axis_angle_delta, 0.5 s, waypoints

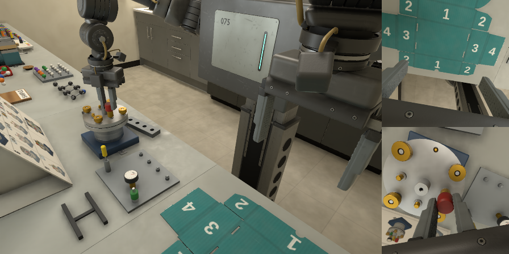R 448 -241 164, 0 0 -100, -60 80 0, 24. L 424 345 323, 0 0 -100, 0 -100 0, 110. Base. Camera 696 439 517, -56 -63 -53, -76 65 3

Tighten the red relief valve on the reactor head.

right position: 0.0 0.1 -0.1; rotation: 0.00 0.01 -1.00 6.9; gripper: 3.9
left position: 0.0 0.0 0.0
base: 0.0 0.0 0.0
